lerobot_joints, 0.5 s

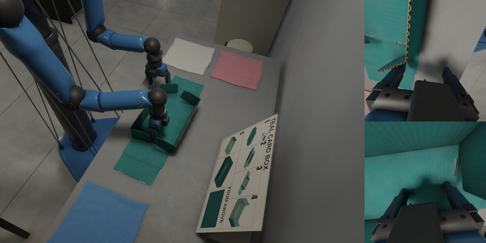R joints -19 9 92 0 -100 19, 468 -84 15, 1 0 -100, -1 -100 0, 93. L joints -8 -15 120 -1 -96 -86, 365 179 33, 15 0 -99, -99 6 -15, 94. Torso joints 704. Base. Camera 721 -658 934, -15 58 -80, 94 33 6
{"right_j1.pos": -18.6, "right_j2.pos": 8.8, "right_j3.pos": 91.7, "right_j4.pos": -0.1, "right_j5.pos": -100.3, "right_j6.pos": 18.9, "right_grip.pos": 99, "left_j1.pos": -8.2, "left_j2.pos": -15.3, "left_j3.pos": 120.0, "left_j4.pos": -1.1, "left_j5.pos": -96.0, "left_j6.pos": -85.5, "left_grip.pos": 100, "t1.pos": 703.8, "forward.pos": 0.0, "left.pos": 0.0, "turn_left.pos": 0.0}

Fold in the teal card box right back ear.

{"right_j1.pos": -18.5, "right_j2.pos": 8.6, "right_j3.pos": 89.4, "right_j4.pos": 0.0, "right_j5.pos": -98.1, "right_j6.pos": 18.8, "right_grip.pos": 99, "left_j1.pos": -18.6, "left_j2.pos": -11.3, "left_j3.pos": 116.7, "left_j4.pos": -2.7, "left_j5.pos": -97.0, "left_j6.pos": -75.9, "left_grip.pos": 57, "t1.pos": 702.7, "forward.pos": 0.0, "left.pos": 0.0, "turn_left.pos": 0.0}
